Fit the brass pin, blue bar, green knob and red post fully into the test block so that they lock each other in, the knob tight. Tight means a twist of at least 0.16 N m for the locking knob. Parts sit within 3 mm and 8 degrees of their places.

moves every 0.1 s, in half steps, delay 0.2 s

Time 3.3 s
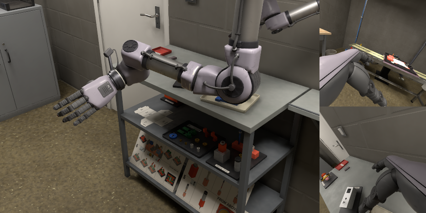C529 R580617616433571522542512590096t515488623i526605624m505606625r489540566l473538560e672553557 L431615464415551514523512597096t515512623i526395624m505394625r484394622l460398603e546590436

R495510474518462462500
R494512472519456459500
R496512472522454456500
R499512473522454456500
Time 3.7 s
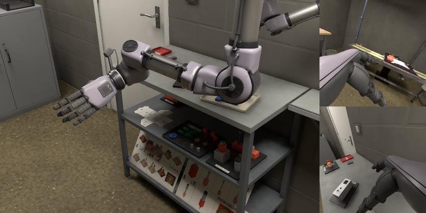C529 R580619611447583516520493598096t515488623i526605624m505606625r489540566l473538560e671555551 L430615464415551514523512597096t515512623i526395624m505394625r484394622l460398603e546590436

R499510473522456456500
R500508477522458456500
R500506481522462460500
R500506483519464465500
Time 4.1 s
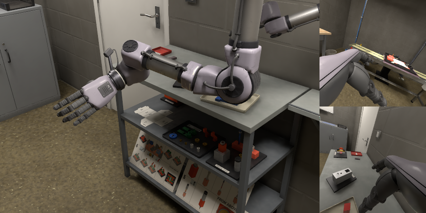C529 R580622606471594518484477596096t515488623i526605624m505606625r489540566l473538560e669558543 L431615464415551514523512597096t515512623i526395624m505394625r484394622l460398603e546590436

R500504489517470470500
R501502491513478476500
R500500494509486484500
R501500497504492492500
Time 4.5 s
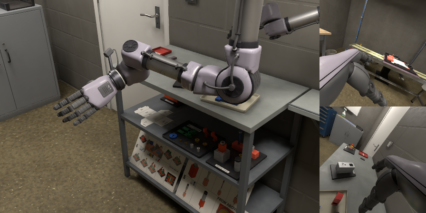C529 R581623604488596526458472586096t515488623i526605624m505606625r489540566l473538560e668559538 L431615464415551514523512597096t515512623i526395624m505394625r484394622l460398603e546590436

hold
R500500500
hold
hold
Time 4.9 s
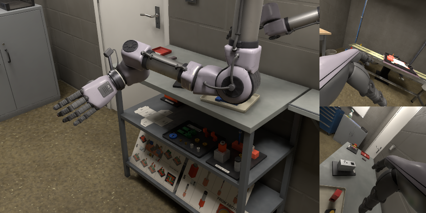C529 R581623603490596527454472584096t515488623i526605624m505606625r489540566l473538560e668559537 L431615464415551514523512597096t515512623i526395624m505394625r484394622l460398603e546590436

R500502500 L500504500
R500514500e500514500 L500514500e500514500
R500530500e500532500 L500528500e500530500
R500544500e498544501 L500544500e500544500
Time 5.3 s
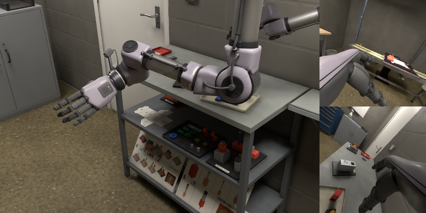C529 R581624603490596527454472584096t515488623i526605624m505606625r489540566l473538560e668560537 L430617464415551514523512597096t515512623i526395624m505394625r484394622l460398603e546591436

R500552500e497548499 L500554500e501544502
R500554500e496548499 L500554500e501544502
R500546500e498544501 L500544500e501542502
R500544500e500544500 L500542500e500544500
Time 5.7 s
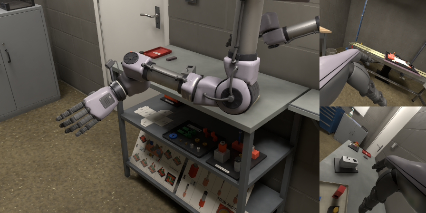C529 R581634603490596527454472584096t515488623i526605624m505606625r489540566l473538560e667569537 L431627464415551514523512597096t515512623i526395624m505394625r484394622l460398603e546600437

R500542500e500542500 L500542500e500544500
R500542500e500544500 L500542500e500544500
R500542500e500544500 L500542500e500544500
R500532500e503540501 L500532500e499542498
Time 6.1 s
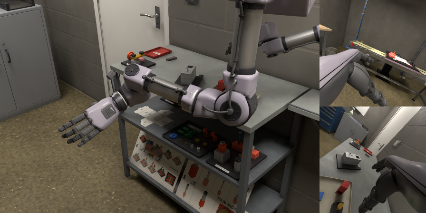C529 R581643603490596527454472584096t515488623i526605624m505606625r489540566l473538560e667579537 L431636464415551514523512597096t515512623i526395624m505394625r484394622l460398603e546609437

R500518500e504528501 L500520500e499530496
hold
hold
hold
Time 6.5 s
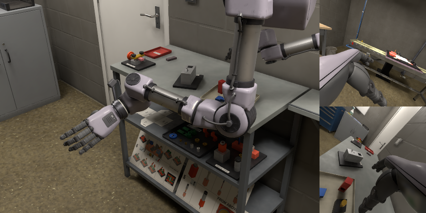C529 R581648603490596527454472584096t515488623i526605624m505606625r489540566l473538560e668584537 L431640464415551514523512596096t515512623i526395624m505394625r484394622l460398603e546615436

hold
R500502500500498500500
R496506501501488497500t500503501i500497501m500496500
R494508500504476494500t500507501i499493501m500493500
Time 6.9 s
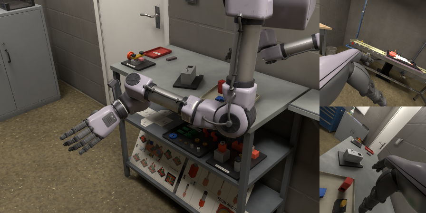C529 R581648603490596527453472584096t515488623i526605624m505606625r489540566l473538560e668584537 L430640464415551514523512596096t515512623i526395624m505394625r484394622l460398603e546615436

R487514500505458490500t500510501i499490501m500490500
R485518499506444487500t500511500i499490500m500490500
R482520502508438487500t500510500i499491500m500489500
R483520500508438487500t500510500i499490500m500489500
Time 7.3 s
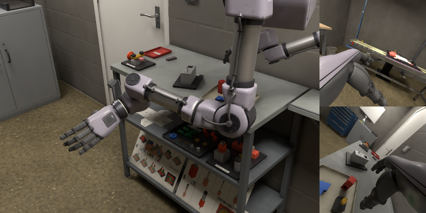C529 R578650603489596527431473567081t515499624i525594626m505596625r489540566l473538560e671581548 L431640464415551514523512597096t515512623i526395624m505394625r484394622l460398603e546615436

R483516500506446487500t500510500i499490500m500489500
R485514501505454490500t500511500i499490500m500490500
R487512500503460490500t500505500i500499500m500498500
R487514500505458490500t500499500i500500499m500499500
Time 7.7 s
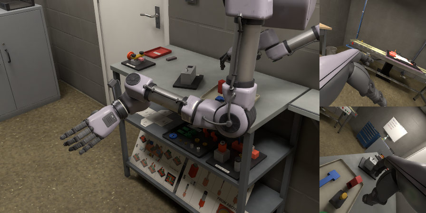C529 R575654603487595527409478534055t515511624i524582626m505582625r489540566l473538560e672577561 L431640464415551514523512597096t515512623i526395624m505394625r484394622l460398603e546615436

R487514498507456491500t499500500i500497500m500497500
R487514498507456491500t500504500m500495500
R485516501508450487500i500496500
R483518500509440484500t501513499i500494499m500494499r500501499l500500499
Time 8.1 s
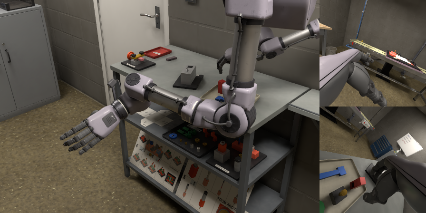C529 R572657603485595527402483504050t515513624i523579626m505578625r489540566l473538560e671579564 L431640464415551514523512597096t515512623i526395624m505394625r484394622l460398603e546615436

R480518499510436486500t500501500i500499500m500499500r500501500
R482520498510436486500m500501500
R485516499508446487500
R487512500507460489500l500500501
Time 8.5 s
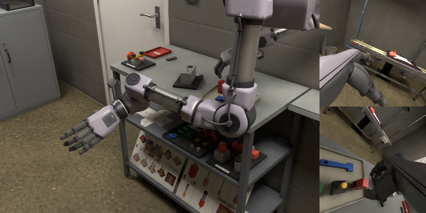C529 R569661603482594528408494461042t515518624i523576625m505575625r489541566l473538559e666578579 L431640464415551514523512597096t515512623i526395624m505394625r484394622l460398603e546615436

R494506500502478495500
R499504498499492498500
hold
hold
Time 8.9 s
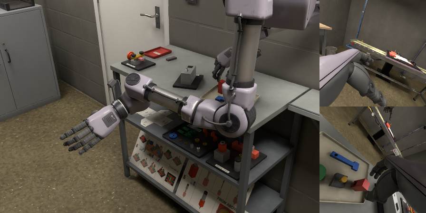C529 R567662603481594527417500444045t515517624i523576626m505577625r489541566l473538560e663579583 L431640464415551514523512597096t515512623i526395624m505394625r484394622l460398603e546615436

R501514502t500502500i500498500m500499500
R501528504501498497500t500505500i499494500m500495500
R500530500t500505500
R498522501t500505500i499494500m500495500
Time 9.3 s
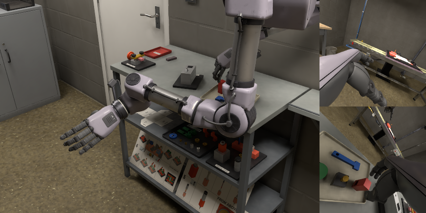C529 R567666603482595527418501443039t515520624i523573626m505574625r489541566l473538560e662581581 L431640464415551514523512597096t515512623i526395624m505394625r484394622l460398603e546615436

R500512500t500504500i499494500m500495500
Rt500504500i499494500m500495500
Rt500504500i499494500m500495500
Rt500504500i499494500m500495500
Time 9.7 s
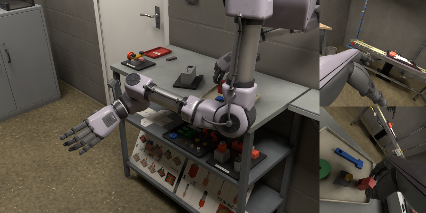C529 R567668603482595527418501443027t515525624i522565626m505567625r489541566l473538560e661584579 L431640464415551514523512597096t515512623i526395624m505394625r484394622l460398603e546615436

Rt500505500i500498500m500495500
Rt500500499i500499499m500495500
Rt501509498i499493498m500497499l500500499
Rt502525492i499485495m500490495r500500497l500500497
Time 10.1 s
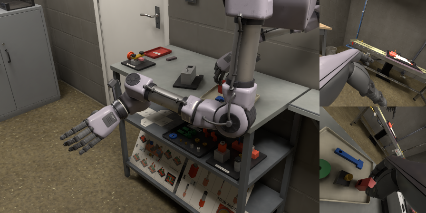C529 R567668603482595527418501443024t515525625i522564626m505564626r489541566l473538560e661584579 L431640464415551514523512597096t515512623i526395624m505394625r484394622l460398603e546615436

Rt504539484i498479492m500484491
Rt505542481i498477491m500482491r500500497l500500497
Rm500482491r500500497l500500498
Rl500500498
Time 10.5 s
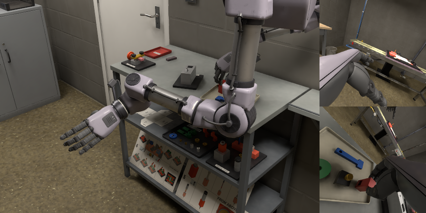C529 R567668603482595527418501443020t514527624i522562626m505562625r489541563l473538556e661584579 L431640464415551514523512597096t515512623i526395624m505394625r484394622l460398603e546615436

R500498500t507541481r500500497l500500498
R501488502r500501497l500500498
R498474505500502500500
R482458521498514501500i498477490r500501497l500501498
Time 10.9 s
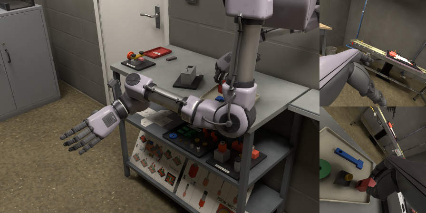C529 R567667604483595527417501444020t514528624i522562626m505563625r488541559l473538554e661584580 L430640464415551514523512597096t515512623i526395624m505394625r484394622l460398603e546615436

R461446540496528501500
R441446562495542504500
R429454579495552508500r500501499l500501499
R424460585493556517500
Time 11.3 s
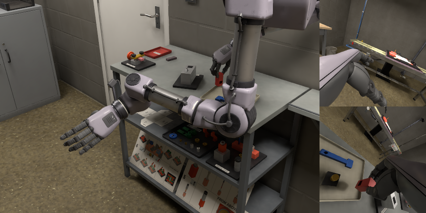C529 R560658611486595527409499459020t514528624i522562626m505562625r488542556l473539552e659581586 L431640464415551514523512597096t515512623i526395624m505394625r484394622l460398603e546615436

R423462587494556524500
R425462587496558518500
R424464585496558508500
R422470579500556489500
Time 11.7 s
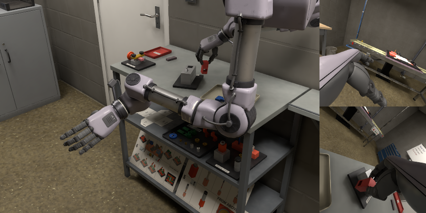C529 R543649631487595528401485503020t514528624i522562626m505562625r488543556l472540551e649592586 L431641464415551514523512597096t515512623i526395624m505394625r484394622l460398603e546615436

R430482570502552476500
R451504546503538478500
R472522523503520484500
R494524506501508491500
